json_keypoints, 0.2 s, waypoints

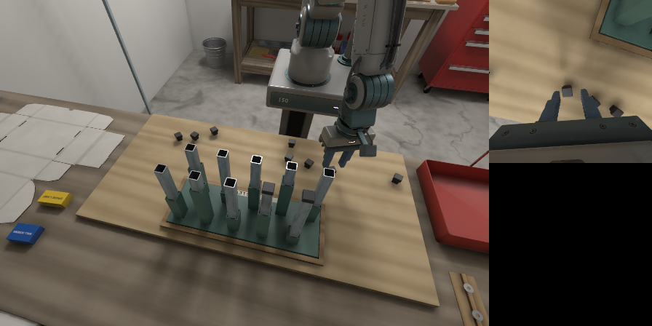R 432 107 73, 0 0 -100, 37 -93 0, 36. Base. Camera 873 -30 559, -61 -16 -77, -24 97 -1
{"arm": {"points": [432.0, 107.3, 192.8, 422.0, 132.8, 72.7, 442.4, 80.8, 72.9]}, "base": [0.0, 0.0, 0.000]}

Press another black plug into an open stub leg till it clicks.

{"arm": {"points": [425.4, 109.7, 181.7, 414.4, 135.9, 61.8, 435.4, 84.1, 61.6]}}
